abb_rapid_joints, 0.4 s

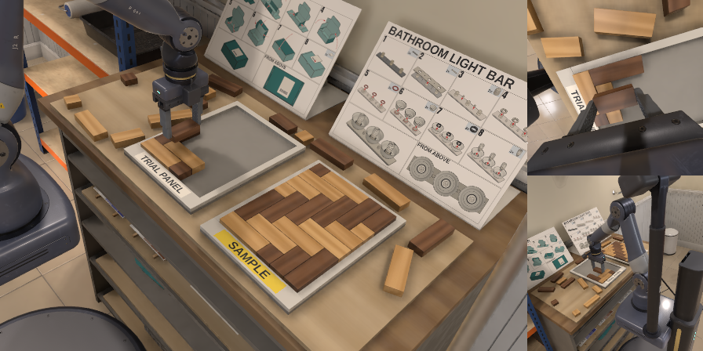R joints 7 27 101 0 52 -98, 443 -47 87, 0 0 -100, 100 1 0, 69. Torso joints 526. Base. Camera -100 -798 741, 56 51 -65, 72 -69 8
MoveAbsJ [7.1,26.7,101.0,0.3,52.0,-98.0], vmax, fine, tool0;
g_MoveTo 69.3;
Set_torso [526.3];
Set_base [0.0,0.0,0.0];

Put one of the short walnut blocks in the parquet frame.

MoveAbsJ [21.5,27.3,103.3,0.0,48.8,-111.4], vmax, fine, tool0;
g_MoveTo 59.3;
Set_base [0.0,0.2,0.0];
